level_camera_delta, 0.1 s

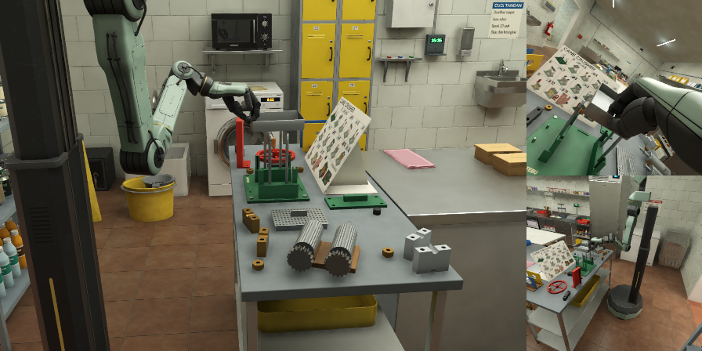R -47 346 1541, 45 89 6, 89 -45 6, 0, tips 20 50 148, 31 66 150, 9 67 149, -13 45 71. Base. Camera 1460, 0 33 94, 100 0 0

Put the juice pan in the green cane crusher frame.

R500538499505500500500t505531485i496483493m498484491r500500500 B500500500
